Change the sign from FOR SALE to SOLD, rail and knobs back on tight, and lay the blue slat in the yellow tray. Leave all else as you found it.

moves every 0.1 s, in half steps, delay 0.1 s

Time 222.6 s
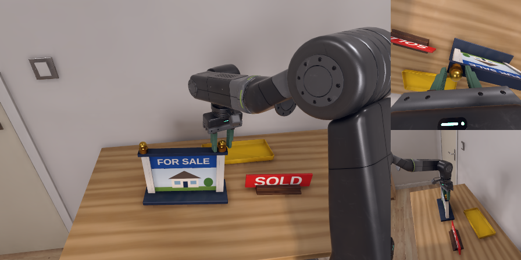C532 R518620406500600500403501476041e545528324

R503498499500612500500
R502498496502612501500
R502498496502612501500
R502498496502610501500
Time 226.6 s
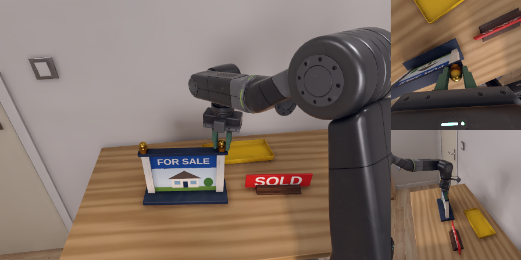C532 R518619406500600500597500475029e545528324

R502498496500434500500
hold
R504498497500496500500
hold
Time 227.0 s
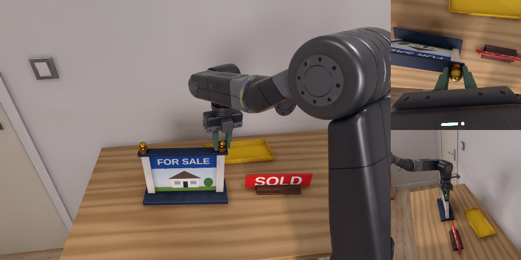C532 R518619406500600500597500524029e545528324

hold
R502498496500494500512
R502498496500496500500
R502498496500538500500
R504498497500584500500
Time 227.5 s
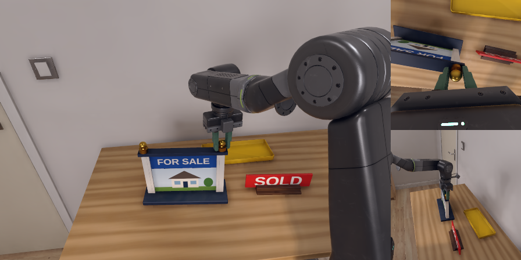C532 R518619406500600500596500527029e545528324

R504498497500608500500
R501498498500612500500
R500498500500612500500
R501498498500612500500
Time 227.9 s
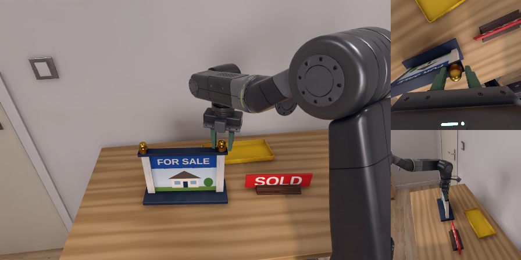C532 R518619406500600500591500458041e545528324

R501498498500612500500
R502498496500610500500
R501500498500610500500
R503498499500612500500
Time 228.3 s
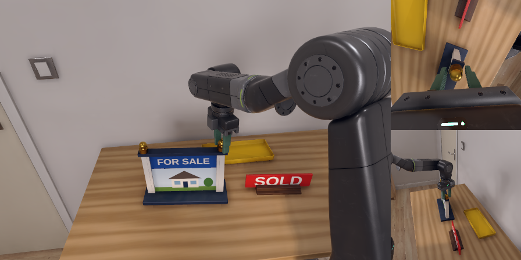C532 R518619406500600500531500405041e545528324

R503498499500612500500
R502498496500612500500
R502498496500612500500
R502498496500610500500
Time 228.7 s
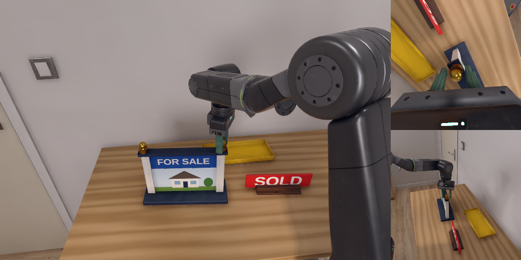C532 R518619406500600500451500413041e545528324

R501498498500610500500
R501498498500612500500
R501498498500612500500
R504498497502612501500
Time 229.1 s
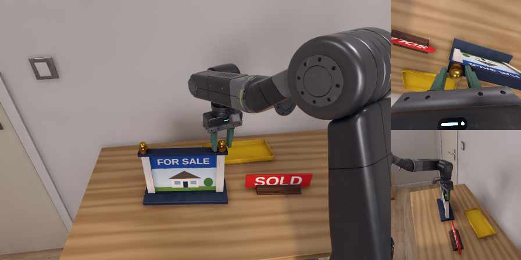C532 R518619406500600500403500476041e545528324

R504498497502612501500
R501498498500612500500
R501498498500610500500
R501500498500610500500
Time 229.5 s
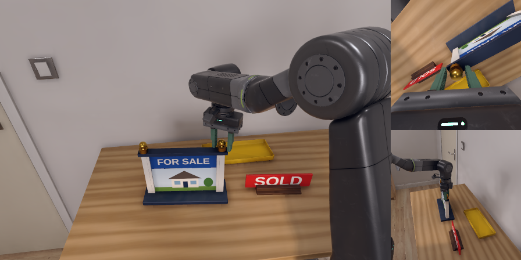C532 R518619406500600500417500555041e545528324

R502498496500612500500
R501498498500612500500
R501498498502612501500
R503498499502612501500
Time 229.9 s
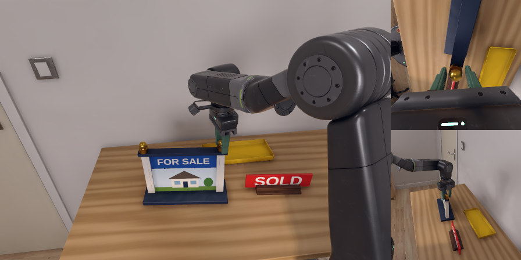C532 R518619406501600500483500599041e545528324

R504498497502610501500
R502498496500604500460
R502498496500572500500
R501498498500528500500
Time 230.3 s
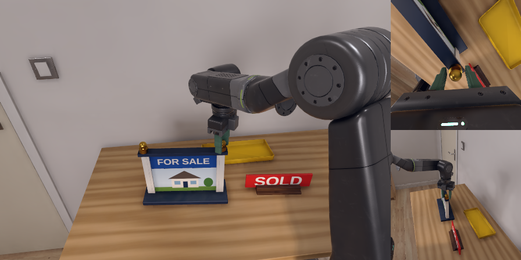C532 R518619406500600500559500580041e545528324

R501498498500466500500
R503498499500416500500
R503498499500392500500
R503498499500388500500
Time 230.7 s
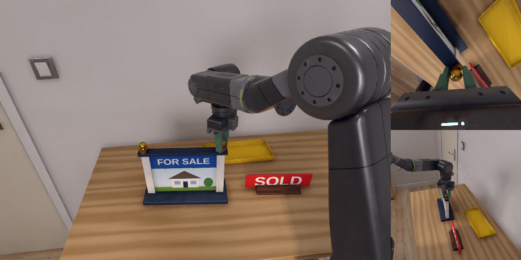C532 R518619406500600500546500589028e545528324

R501498498500388500500
R501498498500388500500
R501498498500388500500
R503498499500390500500
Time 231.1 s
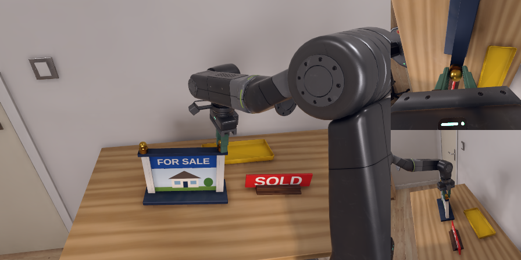C532 R518619406500600500466500594028e545528324

R503498499500390500500
R503498499500388500500
R503498499500388500500
R501498498500388500500
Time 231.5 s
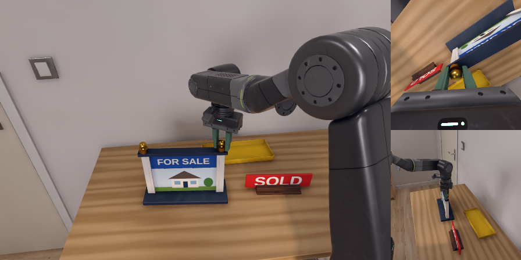C532 R518619406500600500404500529028e545528324

R501498498500388500500
R503498499500388500500
R503498499501388498500
R503498499501388498500
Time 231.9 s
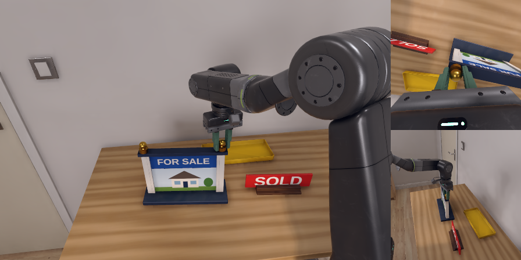C532 R518619406500600500409500459028e545528324

R503498499501388498500
R503498499501390498500
R503498499501390498500
R503498499501388498500
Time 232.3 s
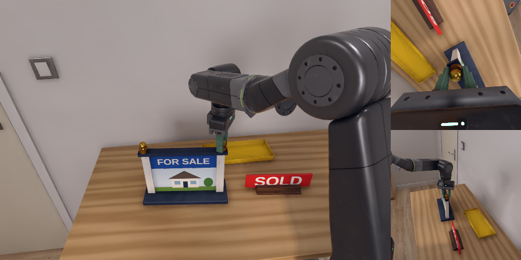C532 R518619406500600500468500405028e545528324

R503498499501388498500
R503498499500388500500
R503498499500388500500
R503498499500388500500
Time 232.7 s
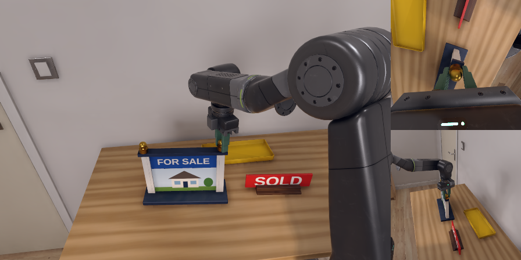C532 R518619406500600500548500412028e545528324

R503498499500388500500
R503498499500388500500
R503498499500388500500
R503498499500396500500
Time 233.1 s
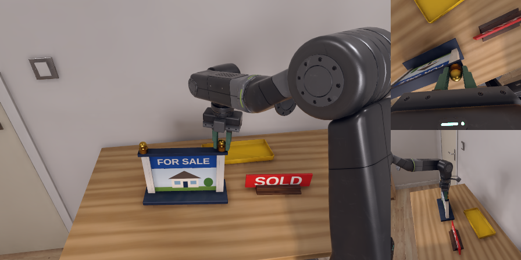C532 R518619406500600500597500475028e545528324

R503498499500434500500
hold
hold
hold
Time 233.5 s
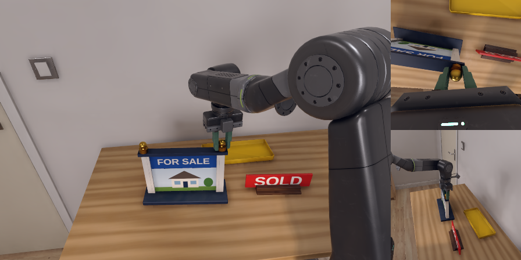C532 R518619406500600500597500525028e545528324

R503498499500494500513
R503498499500496500500
R503498499500538500500
R501498498500586500500
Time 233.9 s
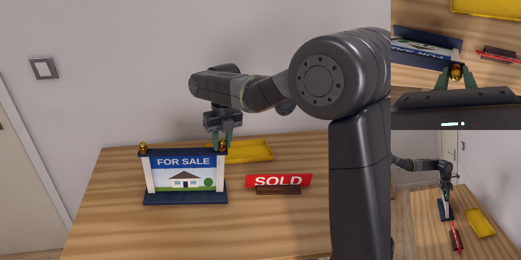C532 R518619406500600500596500527041e545528324

R502498496500608500500
R502498496500610500500
R501498498500612500500
R501498498500612500500
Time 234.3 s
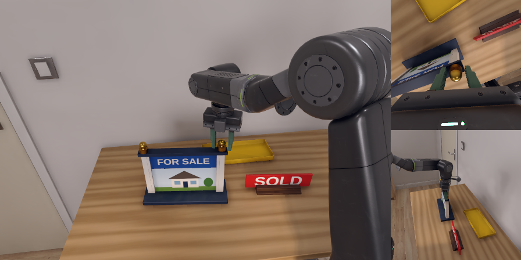C532 R518619406500600500591500458041e545528324

R502498496500612500500
R502498496502612501500
R501498498501610498500
R501498498500610500500
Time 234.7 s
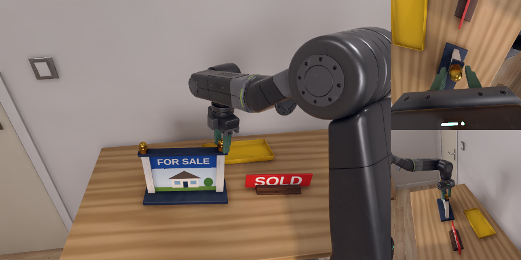C532 R518619406500600500531500405041e545528324

R501500498500612500500
R504498497500612500500
R504498497500612500500
R501498498502612501500
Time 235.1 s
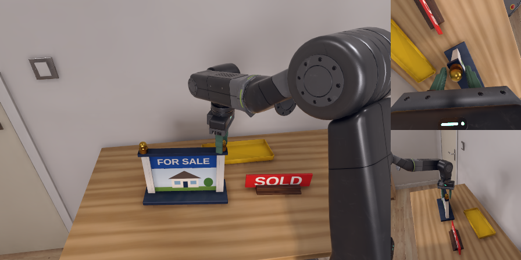C532 R518619406500600500451500413041e545528324

R501498498502612501500
R501498498500610500500
R504498497500610500500
R502498496500612500500
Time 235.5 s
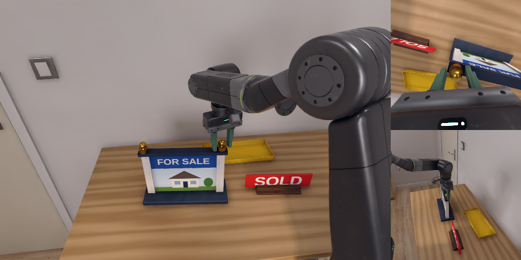C532 R518619406500600500403501476041e545528324

R502498496502612501500
R501498498502612501500
R501498498499612502500
R501498498499610502500
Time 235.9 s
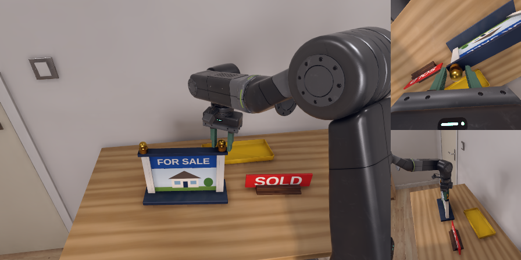C532 R518619406501600500417500555041e545528324

R503498499500610500500
R504498497502612501500
R501498498502612501500
R502498496500612500500
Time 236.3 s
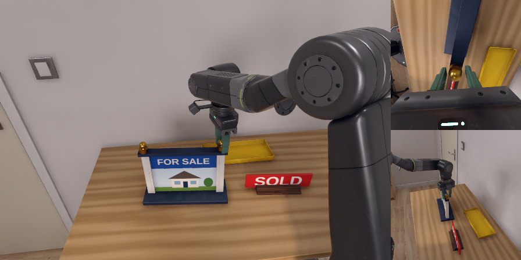C532 R518619406500600500483500599041e545528324

R501498498500612500500
R501498498500604500460
R501498498500570500500
hold
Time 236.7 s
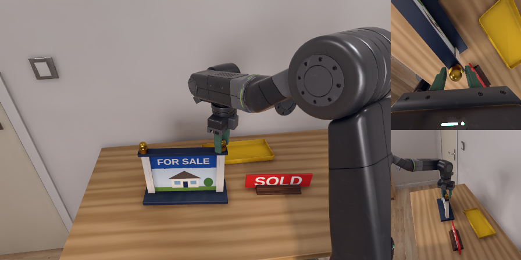C532 R518619406500600500560500580041e545528324

R504498497502466501500
R504498497502416501500
R504498497500392500500
R503498499501388498500
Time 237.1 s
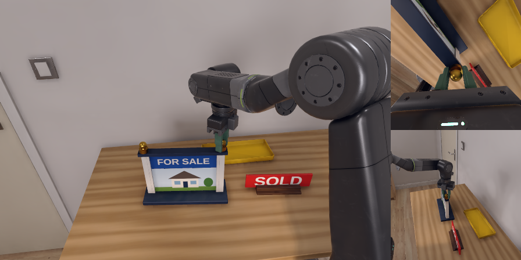C532 R517619406500600500546500589028e545528324

R503498499501388498500
R503498499500388500500
R503498499500388500500
R503498499501388498500
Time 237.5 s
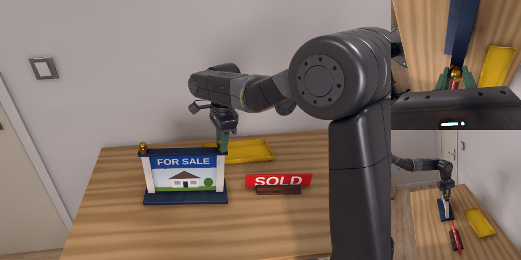C532 R517619406500600500466500594028e545528324

R503498499500388500500
R503498499500390500500
R503498499500390500500
R503498499500388500500
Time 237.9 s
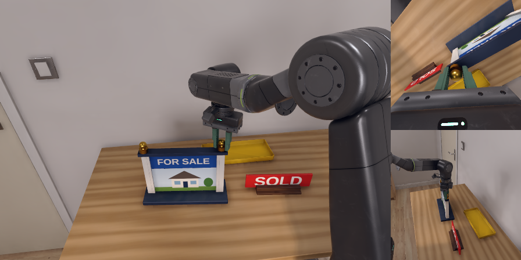C532 R518619406500600500408500539028e545528324

R503498499501388498500
R503498499500388500500
R503498499500388500500
R503498499501388498500
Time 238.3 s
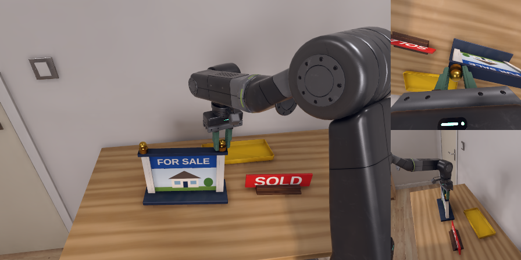C532 R518619406500600500409500459028e545528324

R503498499500388500500
R501498498500388500500
R501498498500388500500
R501498498500388500500
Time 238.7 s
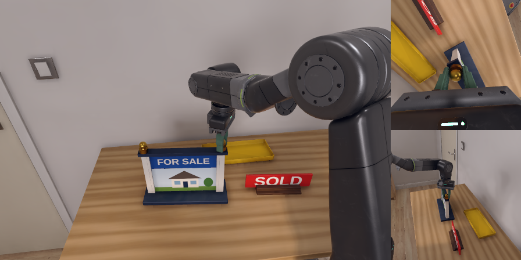C532 R518619406500600500468500405028e545528324

R501498498500388500500
R501498498500388500500
R501498498500390500500
R501498498500390500500
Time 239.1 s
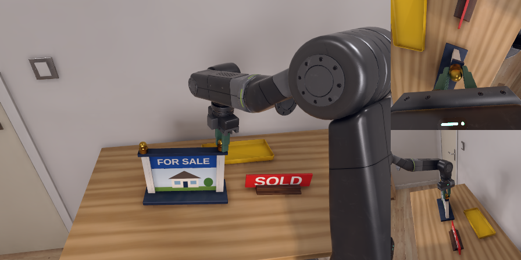C532 R518619406500600500548500412028e545528324

R501498498500388500500
R501498498500388500500
R501498498500388500500
R501498498500396500500
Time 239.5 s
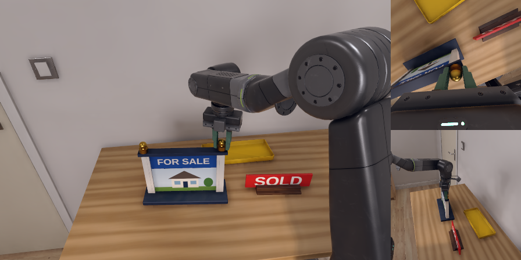C532 R518619406500600500599500485028e545528324

R502498496500434500500
hold
R504498497500496500500
hold
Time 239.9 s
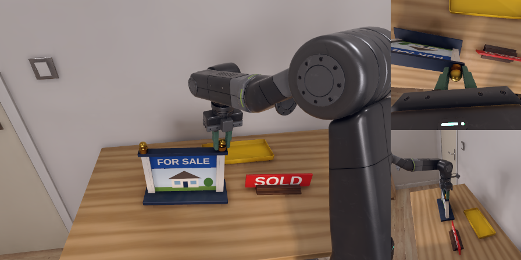C532 R518619406500600500597500524028e545528324

hold
R502498496500494500513
R502498496500496500500
R502498496500538500500
R504498497500584500500
